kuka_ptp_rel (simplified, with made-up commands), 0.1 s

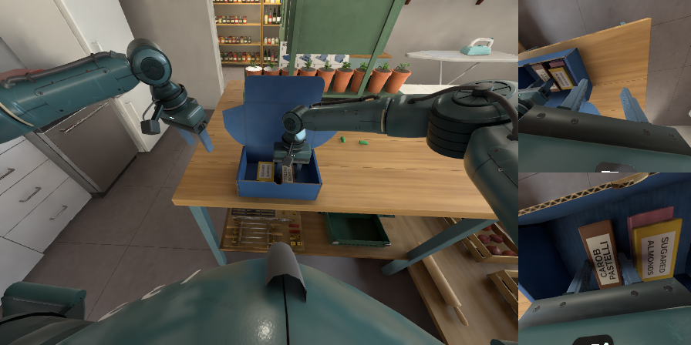R joints 97 9 -119 68 109 -67 52, 538 -47 29, 0 0 -100, -3 100 0, 47. L joints 93 53 -82 106 91 -88 30, 482 213 181, 18 -13 -97, 40 92 -4, 60. Torso joints 422. Base. Head 6 46. Camera 110 8 471, 69 7 -72, 10 -99 0

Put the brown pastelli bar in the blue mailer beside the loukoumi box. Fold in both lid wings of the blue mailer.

R: PTP_REL {A1 -0.16, A2 -0.03, A3 -0.02, A4 -0.13, A5 -0.06, A6 0.08, A7 -0.06}
R: GRIP(62.4)
